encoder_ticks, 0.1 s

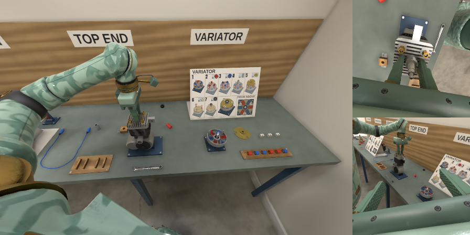R joints 10 38 29 131 -89 97 -87, 353 -235 352, 25 96 -12, 91 -19 36, 110. L joints 68 66 -49 120 139 -138 -141, 404 329 225, 0 0 -100, -89 -46 0, 29. Torso joints 323. Base. Camera 146 35 562, 65 30 -70, 43 -90 0
2165,2479,2381,3533,1039,3146,1061,110,2822,2803,1496,3419,3634,482,446,29,323,0,0,2048

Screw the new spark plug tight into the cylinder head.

2164,2479,2382,3533,1039,3146,1060,110,2865,2807,1478,3415,3674,460,467,29,323,0,0,2048
